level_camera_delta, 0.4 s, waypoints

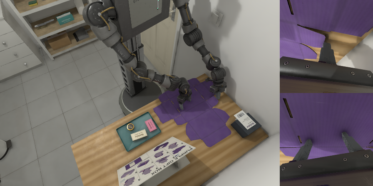R 274 1094 548, 22 95 -21, 69 0 73, 85. L 516 1082 590, 21 90 -37, 88 -1 48, 0. Base. Camera 1851, -5 86 51, 100 6 0

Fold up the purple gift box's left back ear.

R500509500500500500499 L460456477499501503501
